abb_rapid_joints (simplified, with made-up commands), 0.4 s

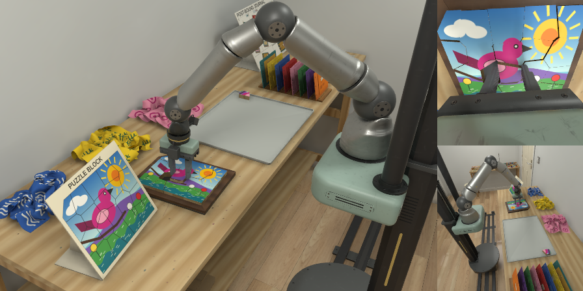R joints -36 47 -8 94 9 39 107, 519 284 841, 0 0 -100, -99 -12 0, 42. Torso joints 541. Base. Camera -132 1209 1651, 41 -74 -53, -87 -49 1
MoveAbsJ [-36.3,47.4,-7.9,94.4,9.5,38.9,106.7], v10, fine, tool0;
g_MoveTo 42.0;
Set_torso [541.3];
Set_base [0.0,0.0,0.0];

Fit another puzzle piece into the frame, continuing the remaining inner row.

MoveAbsJ [-36.3,47.7,-7.8,94.8,9.6,38.1,106.7], v20, fine, tool0;
g_MoveTo 38.3;
